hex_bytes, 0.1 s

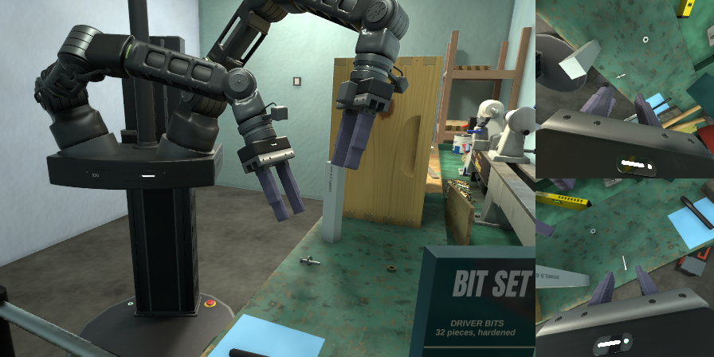R 47 233 646, 39 87 -30, -61 0 -79, 44. L 145 132 638, -25 95 -19, 26 -12 -96, 44. Camera 335, 0 25 97, 100 -2 0

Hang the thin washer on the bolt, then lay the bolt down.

done
